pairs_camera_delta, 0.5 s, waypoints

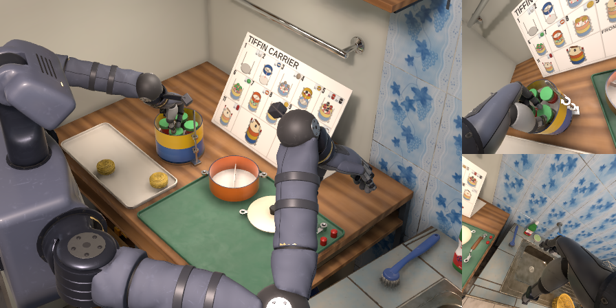R 203 71 1405, 1 78 63, 88 -30 36, 96, tips 15 -12 123, 21 106 124, 4 106 125, -13 107 122, -28 104 102. L -156 -78 2037, 2 77 63, -38 59 -71, 5, tips 15 -33 124, 15 -61 126, 7 -44 74, -10 -40 66, -21 -39 59. Base. Camera 1332, -1 -78 -63

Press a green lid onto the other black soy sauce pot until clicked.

R: position x=+0 y=+0 z=+1 | L: position x=+0 y=+7 z=+5 rotation rx=-0.1 ry=-0.8 rz=-0.3 grip=+1 thumb thumb_x=+1 thumb_y=+0 thumb_z=-1 index index_x=+0 index_y=-1 index_z=-1 middle middle_x=+0 middle_y=+0 middle_z=+0 ring ring_x=+0 ring_y=+0 ring_z=+0 little little_x=+1 little_y=+0 little_z=+0 | base forward=+0 left=+0 turn_left=+0.0
